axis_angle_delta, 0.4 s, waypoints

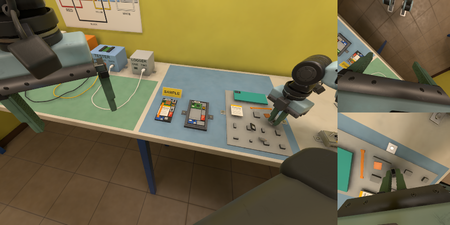R 373 -553 30, 0 0 -100, -100 1 0, 13. L 431 33 263, 0 0 -100, 0 100 0, 110. Base. Camera 191 -34 454, 64 -30 -71, -42 -91 0

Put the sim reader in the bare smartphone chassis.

right position: 3.0 4.0 2.6; rotation: 0.01 -0.01 -1.00 24.5; gripper: 0.9
left position: 0.0 0.0 0.0
base: 0.0 0.0 0.0
